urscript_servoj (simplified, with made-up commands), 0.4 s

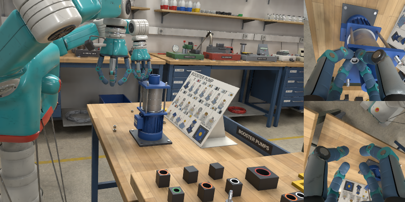R joints 119 74 -81 117 124 -93 -15, 360 -220 327, -1 0 -100, 11 99 0, 28, tips 0 -21 123, 21 0 123, 0 21 123, -20 0 123. L joints 110 53 -82 96 -72 83 132, 488 134 270, 11 -8 -99, 40 92 -3, 7, tips 0 10 123, 11 0 122, 0 -10 123, -11 0 122. Torso joints 350. Base. Camera 349 -1027 498, 16 95 -27, 99 -14 7
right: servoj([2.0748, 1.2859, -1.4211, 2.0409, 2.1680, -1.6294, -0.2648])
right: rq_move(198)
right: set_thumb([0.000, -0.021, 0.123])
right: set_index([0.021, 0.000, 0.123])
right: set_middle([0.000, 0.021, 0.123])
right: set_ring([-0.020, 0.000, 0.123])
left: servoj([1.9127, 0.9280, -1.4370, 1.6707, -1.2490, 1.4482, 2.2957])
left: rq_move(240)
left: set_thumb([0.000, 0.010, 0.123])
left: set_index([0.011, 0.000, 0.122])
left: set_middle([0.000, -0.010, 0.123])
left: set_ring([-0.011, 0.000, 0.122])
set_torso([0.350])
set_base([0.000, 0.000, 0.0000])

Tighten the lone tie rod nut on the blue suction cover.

right: set_ring([-0.021, 0.000, 0.123])
left: servoj([1.8466, 0.9154, -1.3395, 1.6682, -1.3006, 1.5079, 1.3922])
left: rq_move(255)
left: set_thumb([0.000, -0.007, 0.112])
left: set_index([-0.013, 0.000, 0.106])
left: set_middle([0.000, 0.015, 0.105])
left: set_ring([0.011, 0.000, 0.106])
